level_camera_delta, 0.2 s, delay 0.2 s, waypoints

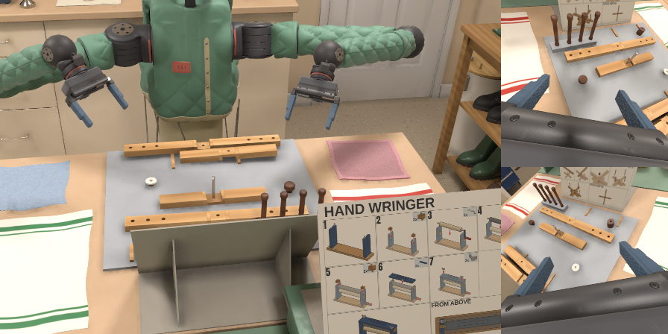R -358 805 1412, 63 61 -48, -63 3 -77, 110. L 189 865 1507, -29 64 -71, -93 0 38, 110. Base. Camera 1060, 2 56 83, 100 -3 0

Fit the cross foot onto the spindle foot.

R507517501500507504500 L500500500 B499500500
